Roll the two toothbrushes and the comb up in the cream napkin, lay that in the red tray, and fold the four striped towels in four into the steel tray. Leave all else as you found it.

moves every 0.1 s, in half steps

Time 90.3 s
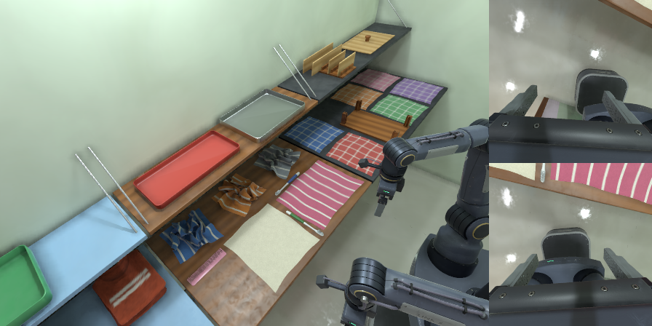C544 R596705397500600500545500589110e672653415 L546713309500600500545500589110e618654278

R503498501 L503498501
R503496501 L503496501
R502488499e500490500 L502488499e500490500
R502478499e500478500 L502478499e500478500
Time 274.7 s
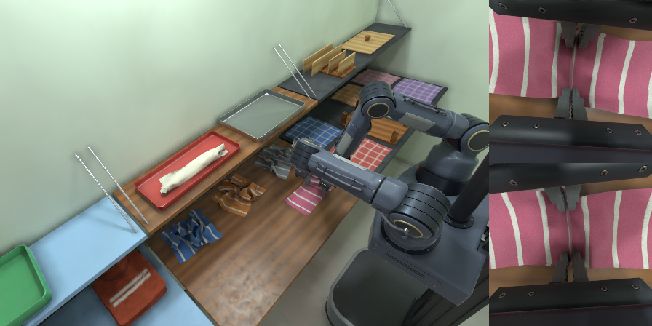C544 R564757456486598511564500577008e587624434 L548757469514598489436500423002e532656411

L503502498500500500497
R503506498500500500497
hold
hold
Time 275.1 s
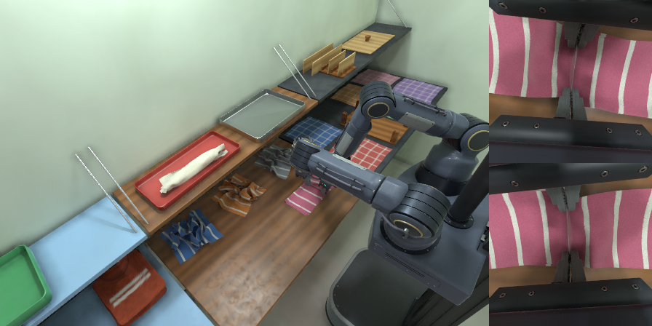C544 R564757456486598511564500577003e587624434 L549757469514598489436500423002e532656411

R503496498 L502492496
R505486497 L502482496
R505474497 L503472498
R505466497500498500500 L505464497
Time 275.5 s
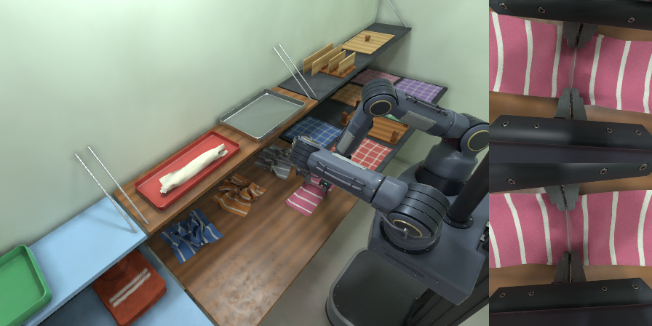C544 R565754455486598511564500577003e588621433 L549754469514598489436500423002e531654410

R508462497500492500500 L504460495501494502500
R508456497500486500500 L503456493500486500500
R510452496499484498500 L505452490500484500500
R512448497501484497500 L507446489500484500500
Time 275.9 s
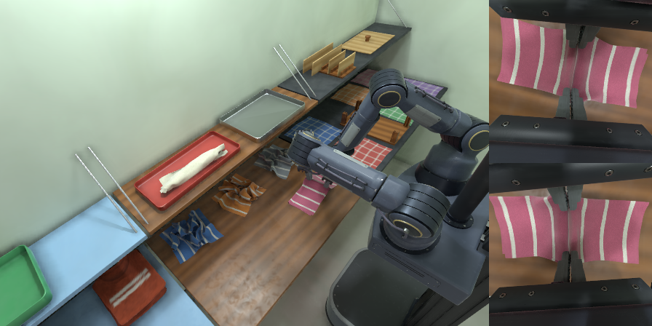C544 R566744455486599510557500583003e592614432 L549744467514599490443500418002e530646408

R514446496500484500500 L506444487500484500500
R515442498500482500500 L507444484500482500500
R514444500500482500500 L505444485500482500500
R513446499500482500500 L505446485500482500500
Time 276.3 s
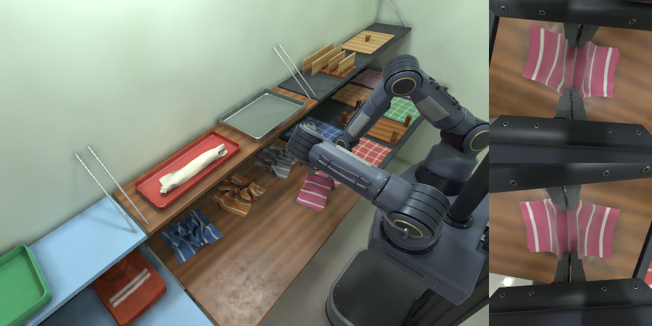C544 R569733455484598508546500589003e600604430 L550733464515599492454500411002e529636403

R510452501500482500500e530466491 L506452487499480498500e492470476
R509454504500478500500 L506454487500478500500e495472477
R509456504500478500500 L507456489500478500500
R510456505500476500500 L505454490500478500500
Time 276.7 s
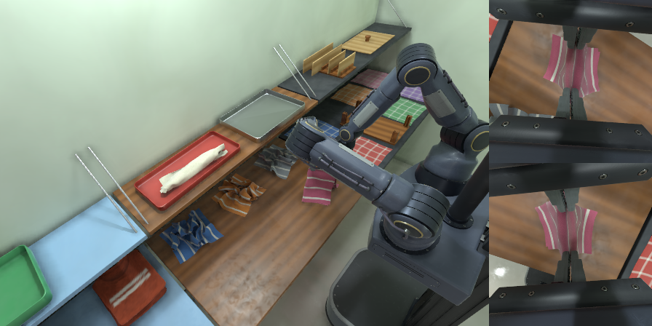C544 R570724455483598505532500595003e607596430 L551723462516599495468500405002e528629398

R509458504500476500500 L505456490500478500500
R508458505500476500500 L505458490500476500500
R509458506502478499500 L507460489500476500500
R510460505502478499500 L505460490499476498500
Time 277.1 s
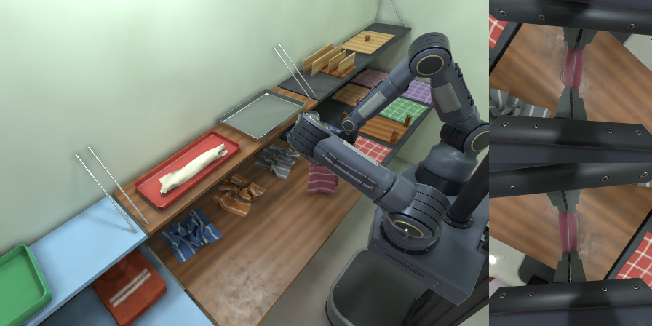C544 R572715457483598503516500599003e614590431 L552715460517599498485500401002e529622393

R510462505500476500500 L505460490499476498500
R509466506500478500500 L505464490500478500500
R506478506500486500500 L505476492
L502490496500496500500
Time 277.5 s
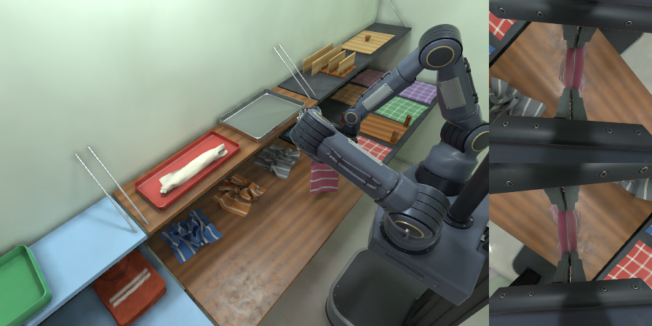C544 R573709458483598501503500600003e620586433 L553709458517598500497500400002e530616389

hold
hold
hold
R503498498
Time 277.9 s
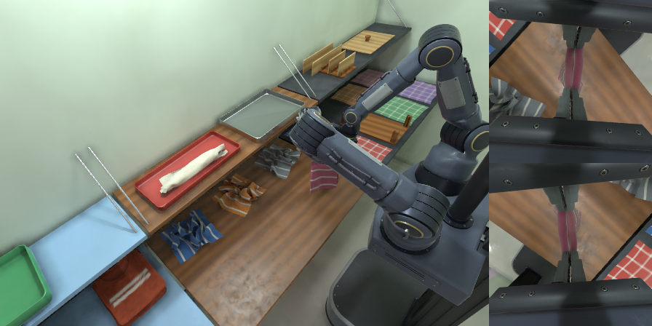C544 R573709458483598501503500600003e620586433 L552709458518598500497500400002e530616389

hold
L502500499
hold
hold
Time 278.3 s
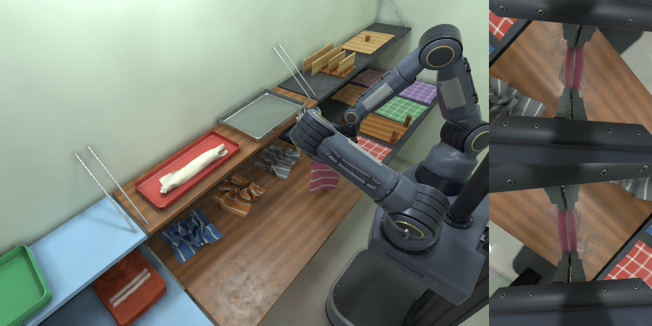C544 R573709458483598501503500600003e620586433 L552709458518598500497500400002e530616389

hold
hold
hold
hold
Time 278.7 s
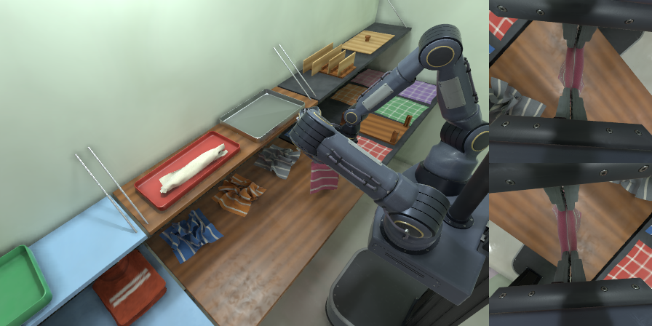C544 R573709458483598501503500600003e620586433 L552709458518598500497500400002e530616389

hold
hold
hold
hold
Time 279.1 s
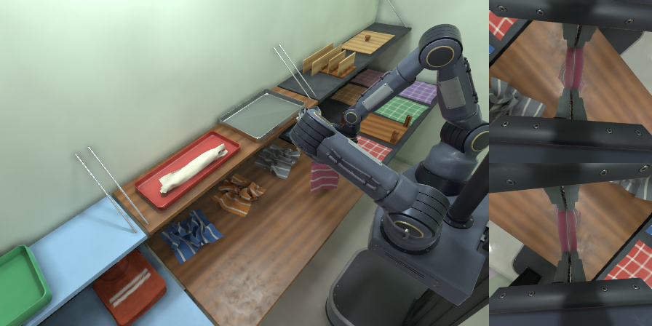C544 R573709458483598501503500600003e620586433 L552709458518598500497500400002e530616389

hold
hold
hold
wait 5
R501480502503492501500 L501480494504490502500
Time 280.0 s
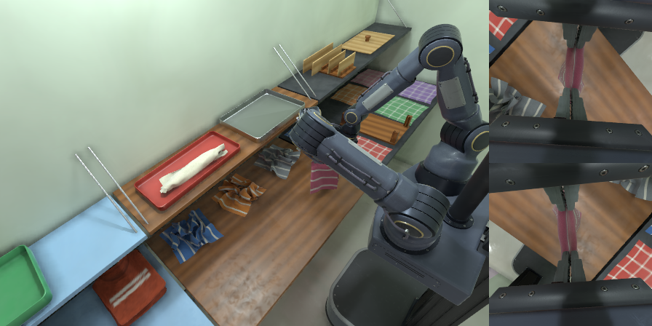C544 R573709458483598501503499600003e620586433 L552709458518598500497500400002e530616389

R500460504506482501500 L501460490507480503500
R500450504508478502500 L500450486508474502500
R499450506511478503500 L500450486510474501500
R495452508511478503500 L499452491510476501500
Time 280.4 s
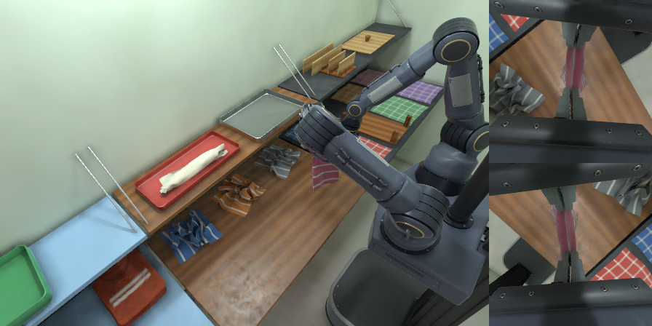C544 R573699459481598504487493599003e627582430 L552699456515598510515507401002e532608382

R496452509510478501500 L499450494510476501500
R497452511510480501500 L499450494508476502500
R495450510510478501500e529486489 L499450494508474502500
R496448512510478501500e529486494 L500448496509474504500
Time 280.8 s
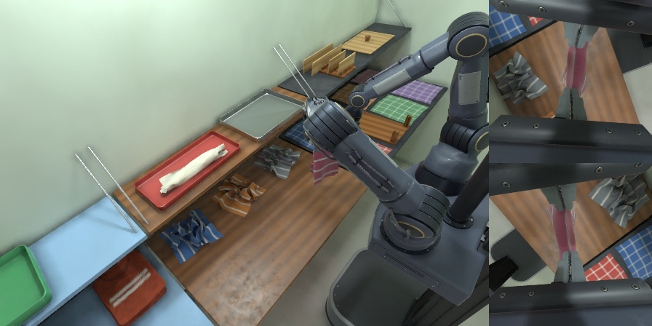C544 R571689461479597508472486595003e633579428 L551689455512598518532514406002e535600374

R496450512509480504500e529488498 L501450497511476503500
R494450513510482505500 L502450499512476504500
R494450513513482509500 L501450502511478507500
R492450514515482509500 L501450502513478509500
